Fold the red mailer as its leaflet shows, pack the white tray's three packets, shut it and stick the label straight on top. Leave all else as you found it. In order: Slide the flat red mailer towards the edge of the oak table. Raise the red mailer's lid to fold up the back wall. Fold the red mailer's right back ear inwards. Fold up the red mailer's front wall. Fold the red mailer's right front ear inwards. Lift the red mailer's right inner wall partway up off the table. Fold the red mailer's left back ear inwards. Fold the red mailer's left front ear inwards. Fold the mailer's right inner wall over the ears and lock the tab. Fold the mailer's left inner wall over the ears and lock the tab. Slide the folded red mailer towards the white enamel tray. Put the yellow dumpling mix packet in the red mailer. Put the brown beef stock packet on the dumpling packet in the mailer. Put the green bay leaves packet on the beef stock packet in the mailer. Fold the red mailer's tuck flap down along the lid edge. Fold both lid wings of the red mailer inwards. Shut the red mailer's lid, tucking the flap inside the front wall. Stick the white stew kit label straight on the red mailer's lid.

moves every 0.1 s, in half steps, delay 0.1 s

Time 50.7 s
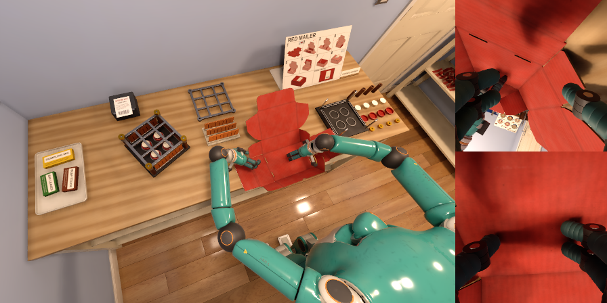C566 R612741351492598515406498465058t500461645i512536646m488537646e690685329 L550728343571567523446531578059t500539645i512463647m488462647e521688256

Ri500506503 L488536540
R506518501i500507503 L495516519
hold
Rt500501500
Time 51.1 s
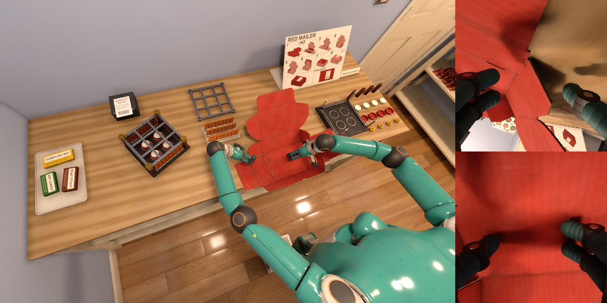C566 R612741351492598515406497465059t500461645i512536646m488537646e690685329 L548735351571567522447531579059t500539645i512463647m488462647e531686268

Ri500507502 L497502502
hold
Ri500508502
hold
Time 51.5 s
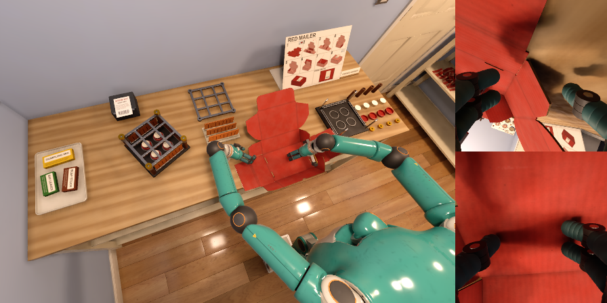C566 R612741352492598515406497465059t500461645i512537646m488537646e691685329 L548735351571567522446531578059t500539645i512463647m488462647e531686268

hold
Ri500508502 L495500504
hold
Ri500509502
hold
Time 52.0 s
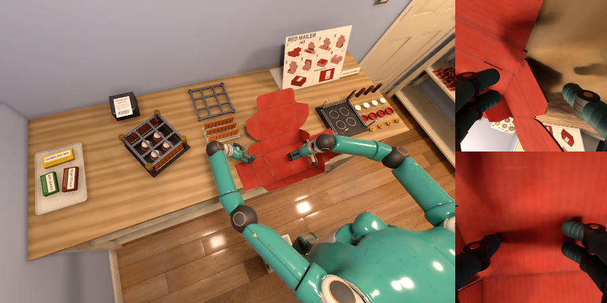C566 R612741352492598515406497465059t500461645i512537646m488537646e691685329 L548735351571567522446531578059t500539645i512463647m488462647e531686268

hold
L522506506490496497500
Ri500509502 L546506508481492495500
L553496484481496492500
L549484455488502494500
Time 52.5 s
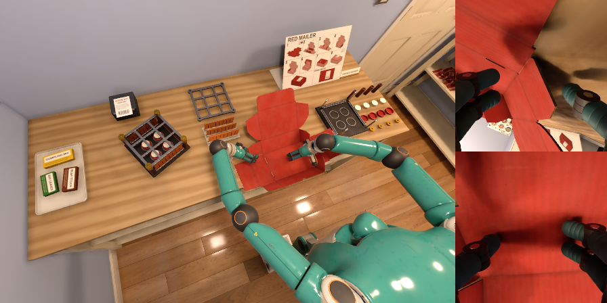C566 R613741352492598515406497465059t500461645i512537646m488537646e691685329 L555735351572567518444539573059t500539645i512463647m488462647e531688268

Ri500509502 L553472447499506498500t500500501e452520434
Rt500499500 L563466457508506501500e459512440
L574474479515508503500e479512463
L581486501522512506500t500498500
